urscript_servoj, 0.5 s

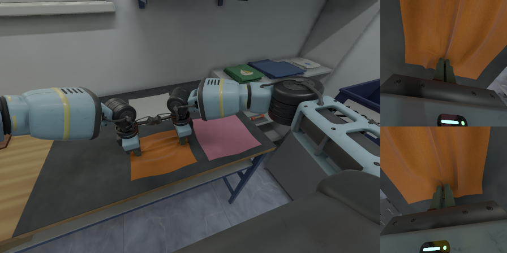R joints 113 23 -101 82 -90 78 148, 556 -108 14, -1 1 -100, 100 3 -1, 7. L joints 130 10 -128 79 -67 60 150, 555 76 13, 0 1 -100, -100 -3 0, 2. Torso joints 414. Base. Head -18 45. Camera 186 -25 483, 67 -22 -71, -31 -95 0
servoj([1.9758, 0.3951, -1.7606, 1.4257, -1.5719, 1.3570, 2.5779]) # right
rq_move(240) # right
servoj([2.2604, 0.1799, -2.2318, 1.3788, -1.1755, 1.0441, 2.6149]) # left
rq_move(250) # left
set_torso([0.414])
set_base([0.000, 0.000, 0.0000])
set_head([-0.3145, 0.7879])

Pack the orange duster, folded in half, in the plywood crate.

servoj([1.9730, 0.3964, -1.7615, 1.4225, -1.5738, 1.3545, 2.5739]) # right
rq_move(251) # right
servoj([2.2553, 0.1782, -2.2343, 1.3737, -1.1771, 1.0443, 2.6106]) # left
rq_move(251) # left
set_base([0.000, 0.000, -0.0001])
